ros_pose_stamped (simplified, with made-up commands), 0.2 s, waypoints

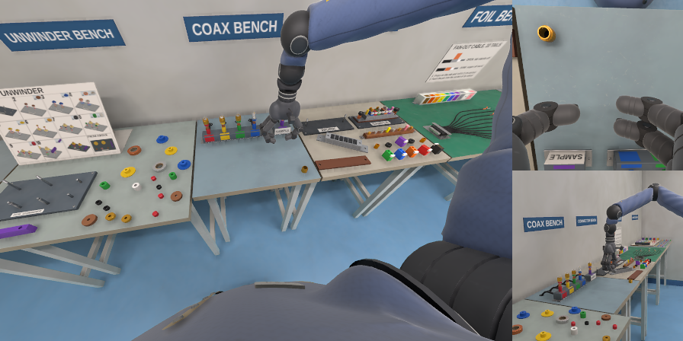R 659 -215 100, 0 3 -100, 5 100 3, 40, tips 0 -32 158, 15 31 160, -15 31 160. Base. Camera 132 -19 561, 63 -11 -77, -18 -98 0
pose: {position: {x: 0.6593, y: -0.2151, z: 0.0999}, orientation: {x: -0.024, y: -1.000, z: -0.015, w: 0.001}}
gripper: {position: 0.0403}
thumb: {thumb_x: 0.0000, thumb_y: -0.0322, thumb_z: 0.1585}
index: {index_x: 0.0152, index_y: 0.0306, index_z: 0.1601}
middle: {middle_x: -0.0152, middle_y: 0.0307, middle_z: 0.1599}
base: {forward: 0.0000, left: 0.0000, turn_left: 0.000}

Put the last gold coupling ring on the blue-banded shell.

pose: {position: {x: 0.6288, y: -0.2420, z: 0.0866}, orientation: {x: 0.058, y: -0.998, z: -0.016, w: 0.007}}
gripper: {position: 0.0405}
thumb: {thumb_x: 0.0000, thumb_y: -0.0329, thumb_z: 0.1593}
index: {index_x: 0.0152, index_y: 0.0312, index_z: 0.1601}
middle: {middle_x: -0.0152, middle_y: 0.0308, middle_z: 0.1599}
base: {forward: -0.0001, left: 0.0000, turn_left: 0.000}
